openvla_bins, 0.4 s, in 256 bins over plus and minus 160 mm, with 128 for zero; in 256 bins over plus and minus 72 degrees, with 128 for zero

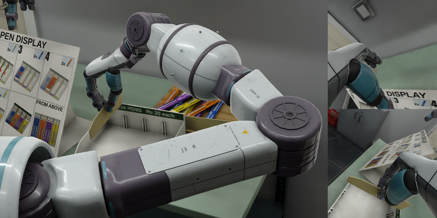R -152 -11 1411, -1 84 54, -93 -20 31, 0, tips 22 48 153, 30 66 154, 6 67 155. L -394 -261 1498, 5 85 52, -9 52 -85, 119, tips 22 14 152, 30 -130 154, 6 -130 154. Base. Camera 852, -5 -85 -52

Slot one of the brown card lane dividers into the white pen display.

133 142 139 128 128 129 1 128 128 128 128 128 128 128 128 128 128 128 128 128 128 128 255 128 128 128 128 128 128 128 128 128 128 128 128
